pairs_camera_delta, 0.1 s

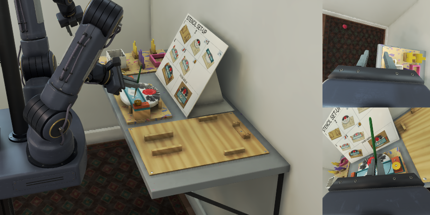R -93 -85 1696, 75 19 63, 23 82 -52, 5. L -381 -345 2107, 9 49 87, 92 -38 12, 45. Base. Camera 838, -1 -88 -47

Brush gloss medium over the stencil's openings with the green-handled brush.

R: position x=+9 y=+0 z=+1 rotation rx=+0.1 ry=+0.0 rz=+0.0 grip=-4 | L: position x=+0 y=+0 z=+0 rotation rx=+0.0 ry=+0.0 rz=+0.0 | base forward=+0 left=+0 turn_left=+0.0
